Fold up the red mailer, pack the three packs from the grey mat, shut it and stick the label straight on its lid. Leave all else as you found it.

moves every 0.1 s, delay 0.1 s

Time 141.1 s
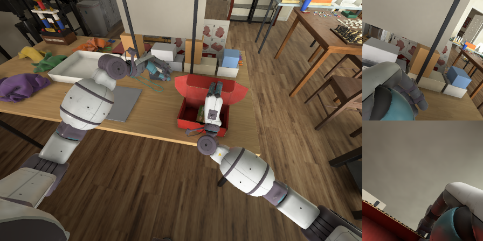C552 R539600374525494597499400495000t521548652i529567655m505568655e612630246 L484600399582558500500500400034t522469653i530414655m506415654e385620284

R499483496481501505500t500500499e504500494
R499481495479500506500i500499500m500499500e502500497
R499480496479500506500i500499500m500499500e500500501
R499479497480500506500t500498500i500501499m500501499e499497508
R500477498480500505500t500494501i500507500m500506499
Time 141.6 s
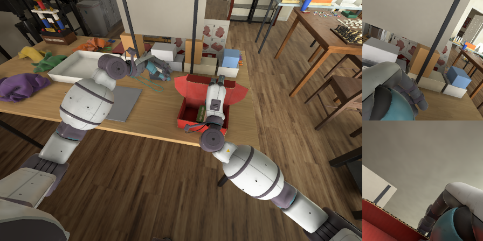C552 R538593372524527593507404526002t521547652i529569655m505569656e614630245 L484600399582557500500500400034t522469653i530414655m506415654e385620284

R503477496480500505500t500497501i500505499m500504499
R509476489480500506500t500495501i500505500m500505500
R516479483481500508500i500501500e509488512
R521484483485501512500t500493500i500504500m500505500e511490505
R525492488488502516500t500496500i500501500m500501500e509494498
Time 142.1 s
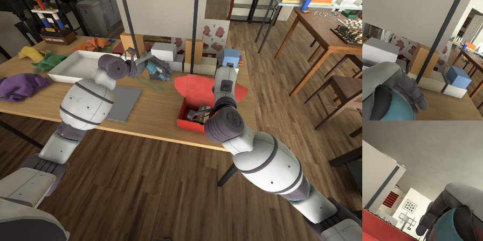C552 R542584366519558579517419556015t521540653i529575655m505576655e615626251 L484600399582557500500500400034t522469653i530414655m506415654e385620284

R526499494491502518500t500494500i500504500m500503500e506500492
R526502498493503519500t500497500e505502489
R525505499494503519500t500494500i501505500m500505499
R525503500494504520500t500498500i501502500m500502500
R526505499494504520500t500497500i500503500m500504500
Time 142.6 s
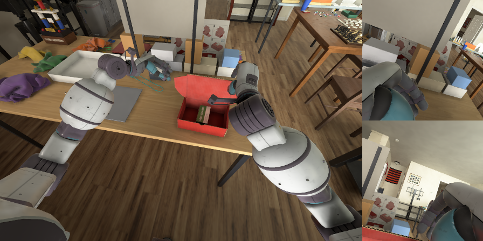C552 R554585363500572570542437565028t521533653i530581655m505581654e618625247 L484600399582557500500500400034t522469653i530414655m506415654e385620283

R526504500495504520500
R526505499495503519500t500499500i500502500e506502486
R525505499495503519500i500502500e506501487
R526506499494503519500e504501486
R526506500494503520500m500501500e502503486
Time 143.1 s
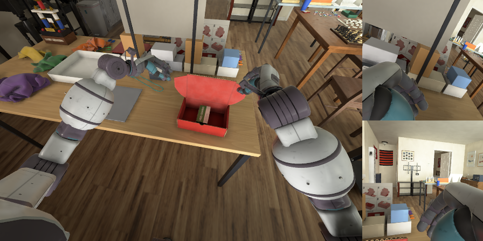C552 R566587363478575563563462567033t521531653i530584655m505584655e620627240 L484600399582558500500500400034t522469653i530414655m506415654e385620283

R527507501495502520500
R527509502495501519500
R528511505495498519500
R528514508496494518500
R525518512498489515500
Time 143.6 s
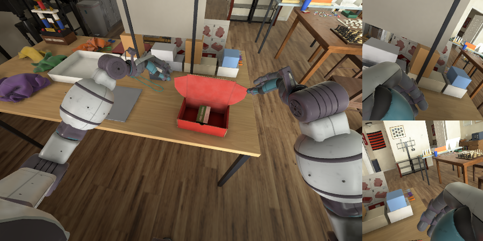C552 R578591364453569556571492570034t521531653i530585655m505585655e622628232 L484600399582558500500500400034t522469653i530414655m506415654e385620284

R522519516501485512500
R519521519503483508500
R516520520504483506500
R510513513504488504500
R504505506
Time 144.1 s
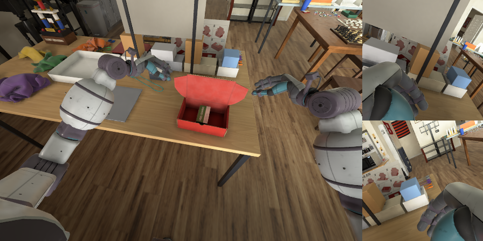C552 R586600372430558541551501586034t521531653i530585655m505585655e629624226 L484600399582558500500500400034t522469653i530414655m506415654e385620284

hold
hold
hold
hold
hold
